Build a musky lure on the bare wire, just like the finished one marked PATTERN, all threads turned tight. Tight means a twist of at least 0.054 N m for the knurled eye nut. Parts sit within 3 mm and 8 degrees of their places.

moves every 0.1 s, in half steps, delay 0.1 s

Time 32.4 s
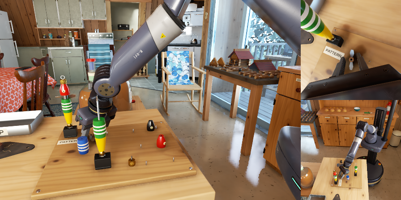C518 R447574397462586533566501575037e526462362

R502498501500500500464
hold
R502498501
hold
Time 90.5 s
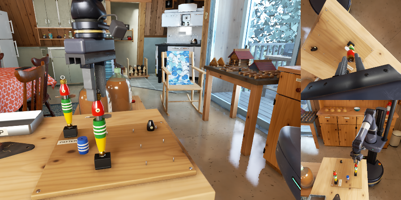C518 R466530361499600500470499405025e544438350

R502498501500494500500
hold
R502498501500500500475
hold
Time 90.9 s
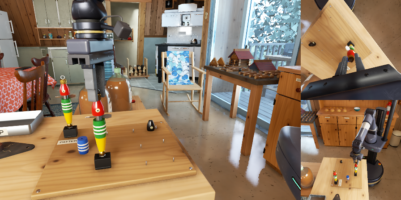C518 R466530361499600500475499403024e544439350

hold
hold
R502498501500508500500
R502498501500544500500
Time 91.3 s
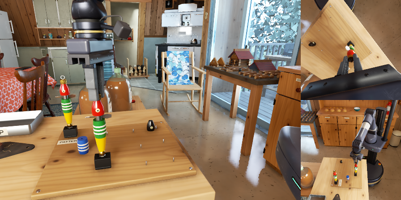C518 R466529361499600500475499403017e544439350

R502498501500582500500
R502498501500598500500
R504498501500600500500
R504498501500602500500
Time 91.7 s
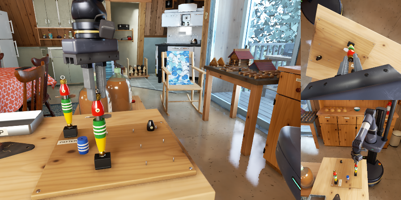C518 R466529361499600500425499434017e544439350

R502498501500602500500
R502498501500602500500
R502498501500602500500
R504498501500600500500
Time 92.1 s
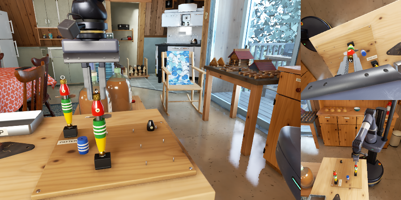C518 R466529361499600500400499505017e544438350

R504498501500598500500
R502498501500580500500
R503498499500558500500
R503498499500530500500
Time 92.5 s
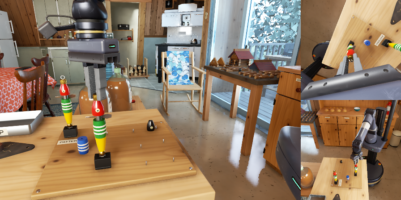C518 R466529361499600500420499560018e544438350

hold
R502498501500502500500
hold
hold
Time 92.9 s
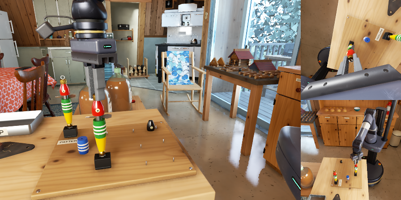C518 R466529361499600500429499570017e544438349

R502498501500500500523
hold
hold
hold
hold
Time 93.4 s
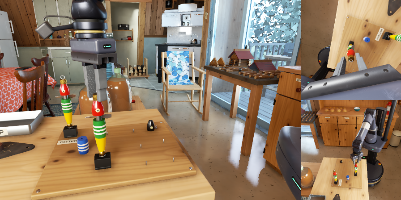C518 R466529361499600500429499570040e544439349

hold
R504496501
R504482501
R504464501
R506442500
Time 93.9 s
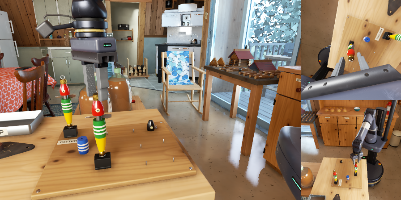C518 R467527361499600500429499570040e545437349

R517426499
R542432495
R566444492
R579454490
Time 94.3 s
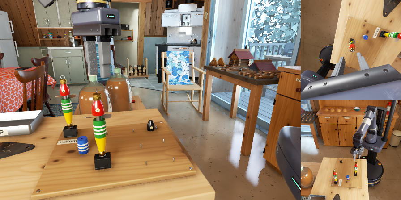C518 R471515360499600500429499570040e552433348

R579464490
R564474491
R544482493
R522492497
